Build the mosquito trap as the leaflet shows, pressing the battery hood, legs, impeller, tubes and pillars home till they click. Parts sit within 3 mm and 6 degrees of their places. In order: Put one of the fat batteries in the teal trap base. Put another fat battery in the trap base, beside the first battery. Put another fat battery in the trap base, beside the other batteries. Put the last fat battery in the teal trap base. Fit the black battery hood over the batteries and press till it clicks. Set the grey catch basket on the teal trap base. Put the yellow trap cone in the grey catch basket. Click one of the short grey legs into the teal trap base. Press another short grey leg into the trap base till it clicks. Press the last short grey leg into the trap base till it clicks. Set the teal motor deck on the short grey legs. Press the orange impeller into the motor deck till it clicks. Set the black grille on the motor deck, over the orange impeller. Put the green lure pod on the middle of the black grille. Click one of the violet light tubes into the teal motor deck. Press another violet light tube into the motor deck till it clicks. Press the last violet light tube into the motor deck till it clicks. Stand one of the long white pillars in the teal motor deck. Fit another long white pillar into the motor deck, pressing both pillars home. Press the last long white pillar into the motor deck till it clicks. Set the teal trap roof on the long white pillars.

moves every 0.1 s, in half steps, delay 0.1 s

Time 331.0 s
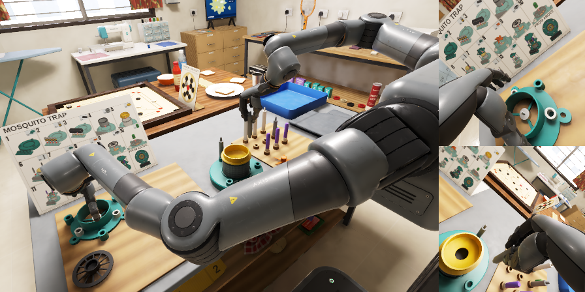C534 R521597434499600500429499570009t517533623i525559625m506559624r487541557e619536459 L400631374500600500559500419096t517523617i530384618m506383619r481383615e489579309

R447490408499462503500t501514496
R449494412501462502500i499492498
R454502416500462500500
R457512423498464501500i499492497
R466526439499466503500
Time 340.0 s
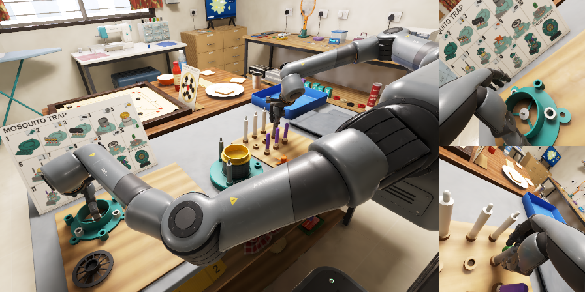C534 R555628485499600501489499599019t517528624i525564625m506563625r487540566e643548465 L400631374500600500559500419096t517523617i530384618m506383619r481383615e490580308

Rt500505500i499495500m500495500
Rt500505500i499494500m500495500
R500496500t500500499i500496500m500499500
R500482500t500507498i500497499m500497498
R497464499t501514496i500495498m500495497r500500497
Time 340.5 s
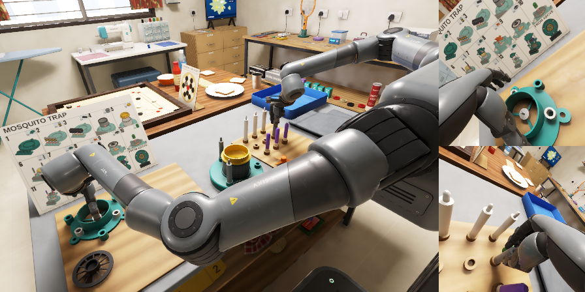C534 R555628485499600501489499599012t517531624i524558625m506559625r487540566e643548465 L400631374500600500559500419096t517523617i530384618m506383619r481383615e490580308

R484448493i500496498
R469442485i500495498m500494498r500500497
R445446471i500494498r500500497
R426454456r500500497
R420462442r500500497
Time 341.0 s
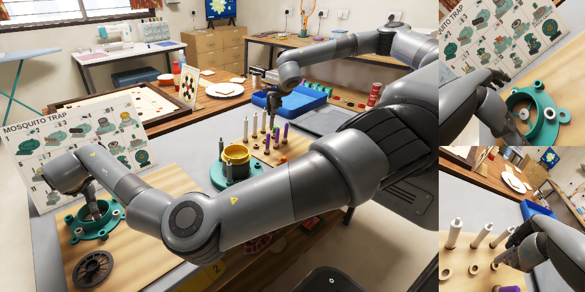C534 R547614480499600501489499599009t517533624i525558625m506559625r487540562e634543464 L400631374500600500559500419096t517523617i530384618m506383619r481383615e490580308

R424470432t502513496m500493497r500500497
R432476423t502514496i499493498
R443484413t502516495i499492497m500492496r500501498
R457490405r500501498
R472496399
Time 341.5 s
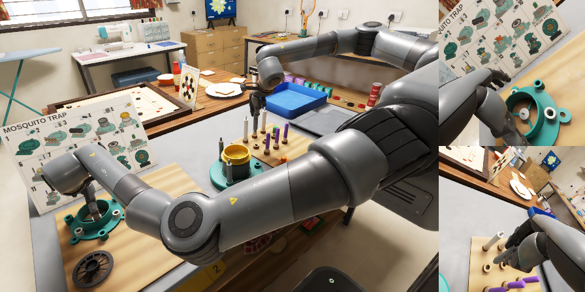C534 R529607462499600501489499599009t517533624i524558625m506559625r487541558e618542460 L400631374500600500559500419096t517523617i530384618m506383619r481383615e490580308

R489502397r500501499 L501500502
R502510396 L501498502
R511522400
R517532411500498500500 L499498498
R515542437 L499500498
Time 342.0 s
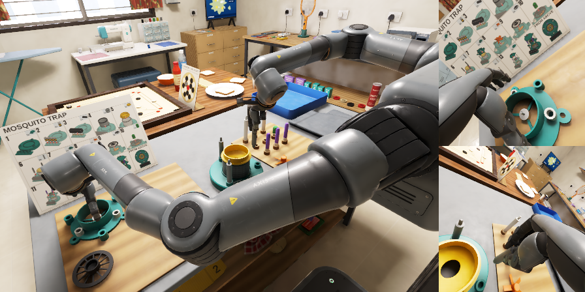C534 R527609434499600501489499599009t517533624i524558625m506558625r487542557e605543454 L400631374500600500559500419096t517523617i530384618m506383619r481383615e489580308

R509544467500500500500
R505528488
hold
hold
hold
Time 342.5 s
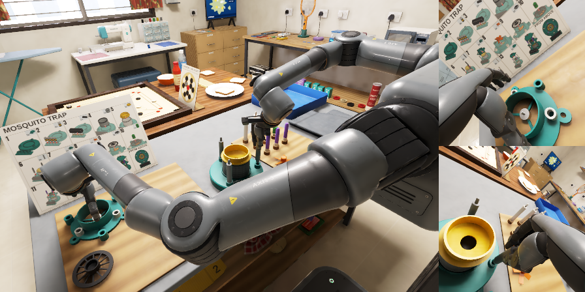C534 R529618425499600501488499599009t517533624i524558625m506558625r487542557e601547452 L400631374500600500559500419096t517523617i530384618m506383619r481383615e489580309

hold
R501510502
R502522504
R503526501
R500524500
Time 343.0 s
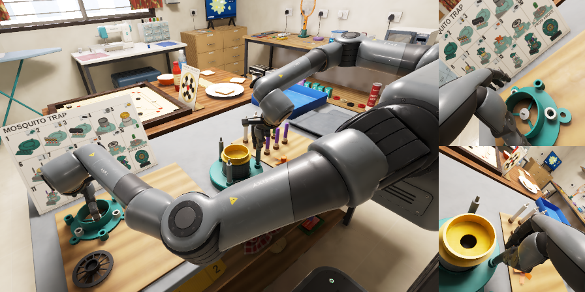C534 R529620425499600501488499599009t517533624i524558625m506558625r487542557e601548452 L400631374500600500559500419096t517523617i530384618m506383619r481383615e489580309

R500514500
hold
hold
hold
R500512500t503525490i499488495m500488494
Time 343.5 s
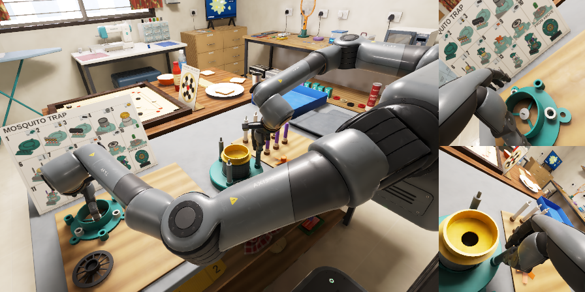C534 R529623425498600501488499599009t517533624i524558625m506558624r487542557e600550451 L400631374500600500559500419096t517523617i530384618m506383619r481383615e489580309

R500520500t504533485i499483493m500484492
R503526501t504534484
R503532501r500501500
R501534502
R501534502 L497504504
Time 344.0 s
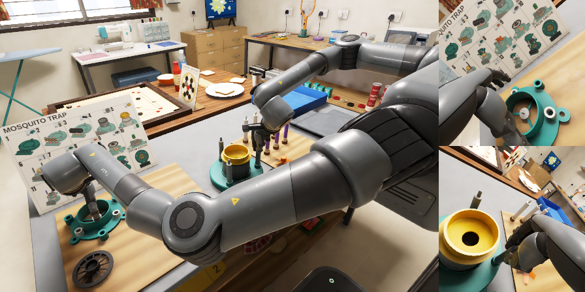C534 R529623425498600502489498599007t517534623i524557624m506559624r486543557e600550451 L401631374500600501559501419096t517523617i530384618m506383619r481383615e489579309

R501534502
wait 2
R501522502e504518503
R501510502e504510503
R501502502
R501496502
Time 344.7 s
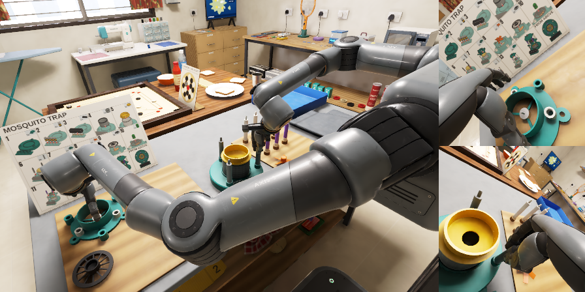C534 R529623425498600502488498599007t517535623i524557624m506559625r486543557e600551451 L400631374500600500559500419096t517523617i530384618m506383619r481383615e490579309

R501496502
hold
R502496504 L501498502
hold
Rt503526490i499487495m500487494 L501502502t500498501i500503502m500503502r500502501
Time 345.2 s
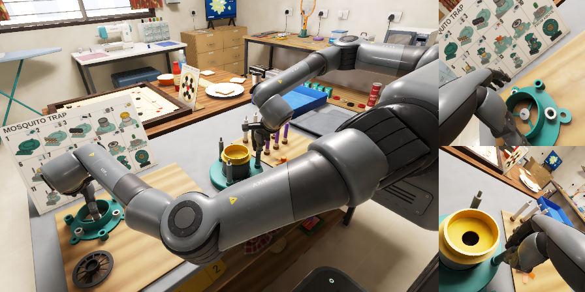C534 R529623425499600501488499599007t517534623i524557625m506559625r486543557e600551452 L400631374500600500559500419096t517523617i530384618m506383619r481383615e489579308

R501498502t501509497i500496498m500496498 L503516501t500492504i499509505m500508505r501507505
R501500502t500499500i500501500m500501500 L504528500501500502500t500489506i499512507m500512506r501511506
Rt500499500i500501500m500502500 L502532499t500491504i499512505m500512504r501511504
Rt500499500i500502500m500502500 L500526500t500497501i499512502m500512501r501512502
Rt500499500i500502500m500503500 L500516500t500498501i499511501m500511500r501511500
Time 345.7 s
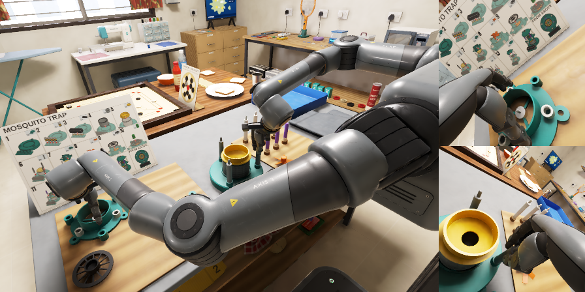C534 R529623425499600501488499599012t517531624i525559625m506560625r486543557e601550452 L400637374500600501559501419096t517513622i529398625m506396624r482395621e490581309

R500498500t500496500i501506500m500506500r500499501 L501504497t500503498i500502499m500505500r501506500
R502496499t500489500i501512500m500510500r500499505 Lt500498501i500497500m500506501r500505500
R502490499t500484499i501515500m500513500r500497507 Lt500492502m500504500r500504500
R500470500t500490500r500498507 Lt500490503i500499500m500501500
R500448500r500499505 L501496502i500503500m500501500r500503500
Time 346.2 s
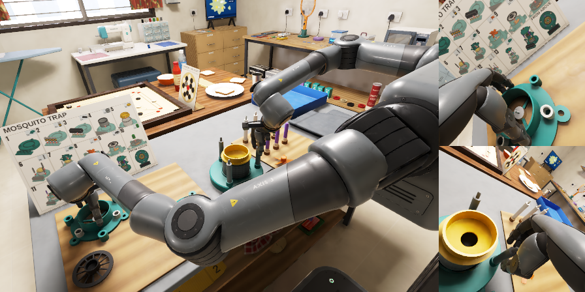C534 R529621425499600501488499599038t517519623i526573625m506573625r487541562e601550452 L400638374500600501559501419092t517511622i528401625m506404625r483406621e490582310

R504436503500494500500 L504474503t500485503i499509501m500507500
R509434504500486500500t500501500 L512448505t500476504i499514502m500512500
R522450511500476500500r500500501 L533428514t500473504i499514502m500513500e501472456
R536472515499468498500 L556422524500498500500t501473503i499514501m500515499r500502500e504468445
R543492520499466498500 L573430533i499514501e508472448
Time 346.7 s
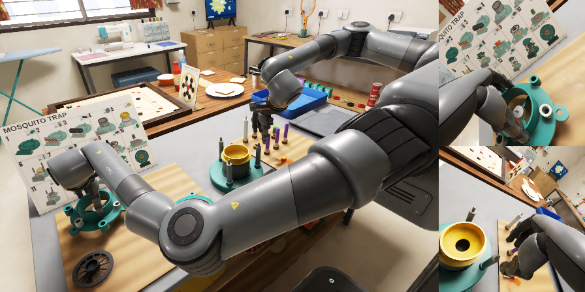C534 R532606427499600501475498597042t517517624i526576625m506576625r487540566e607541455 L405627376500600501559501419087t516507624i528405626m506402624r483408621e490579304

R544504522500464500500 L580440538r500505500
R547518522500464500500 L584450540
R548526521500466500500 L586454540502498499500
R548534521499466498500 L590458539m500514500r500502500
R548540524499464498500 L591462541
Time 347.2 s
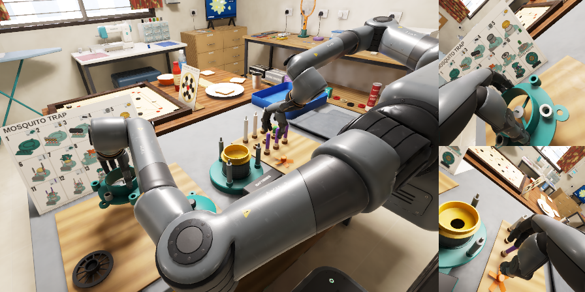C534 R544610433499600501445498583042t517518624i526576625m506576625r487540567e627539462 L428613386499600501560501420087t516507624i528406626m506403624r484410621e493572293

R547552522498464501500 L592466543499498498500
R544562521498466501500 L592468543
R537574518500468500500 L592470543
R530582513500470500500 L592474543
R517574506500480500500 L592476543
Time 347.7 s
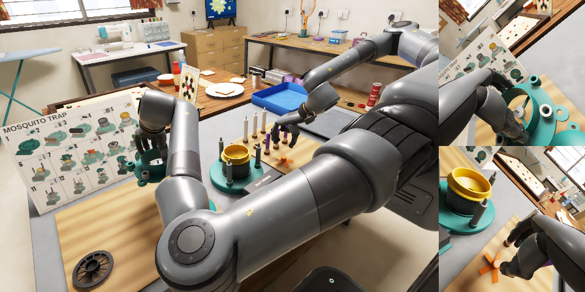C534 R556629439499600501419499559042t517518624i526576625m506576625r487540567e649545464 L456603399500600501561501421087t516507624i528406626m506403625r483410621e493571292

R508556502500490500500 L594478542500498500500
R503530501 L595480544
L595482544
R500500500500500500500 L597484543499500498500
L598486544499498498500
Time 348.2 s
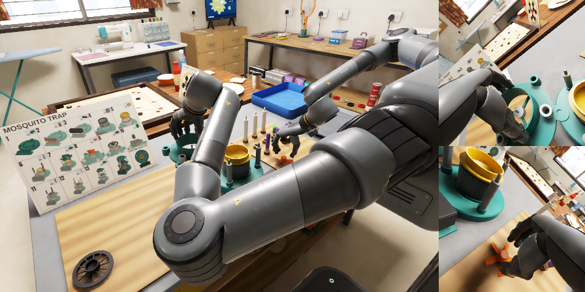C534 R557637439499600501416499555042t517518624i526576625m506576625r487540567e649549464 L479599409499600501562501422087t516507624i528406626m506403625r483410621e490573299

L598490544t501474503i499513501
L597496543e491518571
R500498500 L594504542e497520573
L587512539500498500500e502522574
L563526527
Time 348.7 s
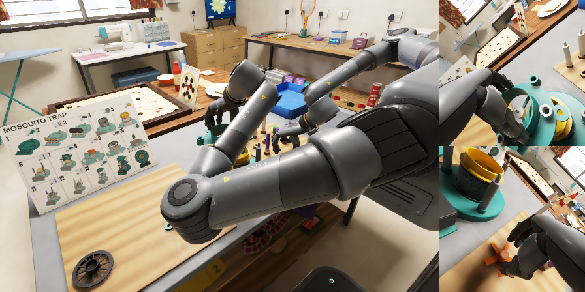C534 R557636439499600501416499555042t517518624i526576625m506576625r487540567e649549464 L505598420500600500563500423087t516508623i528406626m506403625r483410621e488579318

L534534516
L512524505501500497500
hold
hold
L502498499
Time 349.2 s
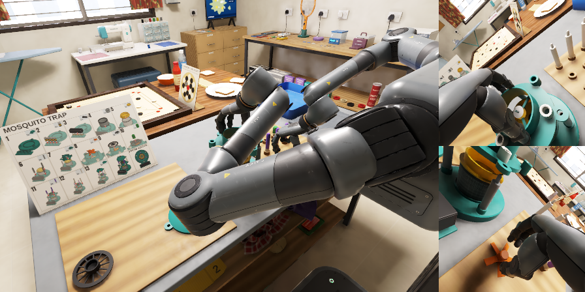C534 R557637439499600501416499555042t517518624i526576625m506576625r487540567e649549464 L511604423501600501564500423087t516508623i528406626m506403625r483410621e489583325

hold
Lt501475504i499513501r500502501
hold
L499500498
hold
